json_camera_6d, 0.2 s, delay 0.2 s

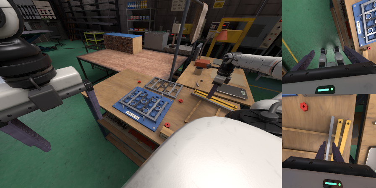R 483 13 659, 0 78 63, 71 -45 55, 27. L -190 100 274, 0 78 63, 73 -43 53, 128. Base. Head -43 39. Camera 1344, 0 -78 -63
{"right": {"position": [0.483, 0.013, 0.659], "rotation": [-0.706, -0.445, 0.551, 0.708, -0.447, 0.547], "gripper": 0.027}, "left": {"position": [-0.190, 0.100, 0.274], "rotation": [-0.684, -0.461, 0.565, 0.729, -0.432, 0.531], "gripper": 0.128}, "base": [0.000, 0.000, 0.000], "head": [-0.754, 0.684]}

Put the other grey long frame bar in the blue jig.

{"right": {"position": [0.501, 0.043, 0.661], "rotation": [-0.706, -0.446, 0.549, 0.708, -0.446, 0.548], "gripper": 0.027}, "left": {"position": [-0.190, 0.100, 0.274], "rotation": [-0.684, -0.461, 0.565, 0.729, -0.432, 0.531], "gripper": 0.128}, "base": [0.000, 0.000, 0.000], "head": [-0.754, 0.684]}
